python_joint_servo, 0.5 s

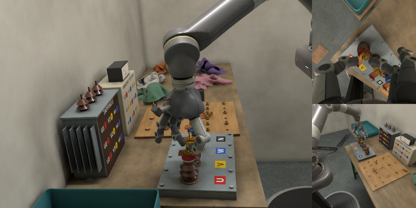R joints -55 57 -26 65 4 73 58, 592 458 137, 1 0 -100, 64 -77 1, 25, tips 0 -26 158, 30 101 173, 0 22 160, -30 102 173. Torso joints 797. Camera 546 1253 573, 14 -93 -35, -99 -11 -10
arm.servo_j([-0.952, 0.999, -0.451, 1.137, 0.066, 1.276, 1.015])
arm.gripper.move(0.025)
arm.move_thumb(0.000, -0.026, 0.158)
arm.move_index(0.030, 0.101, 0.173)
arm.move_middle(0.000, 0.022, 0.160)
arm.move_ring(-0.030, 0.102, 0.173)
torso.move(0.797)

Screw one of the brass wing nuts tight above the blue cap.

arm.servo_j([-0.970, 0.968, -0.489, 1.129, 0.059, 1.338, 0.986])
arm.move_index(0.030, 0.124, 0.157)
arm.move_middle(0.000, 0.023, 0.160)
arm.move_ring(-0.030, 0.124, 0.157)
